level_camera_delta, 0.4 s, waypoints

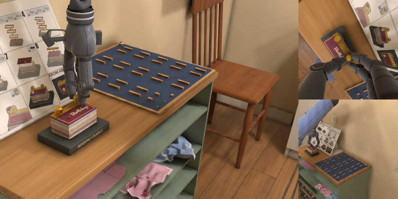R -135 449 869, -1 100 -1, -41 0 91, 9, tips 0 -17 177, 15 17 179, -15 11 177. Camera 1346, 3 46 89, 100 -7 0

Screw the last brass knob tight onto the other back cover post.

R500501499500510500491t500503499i500494499m500500500
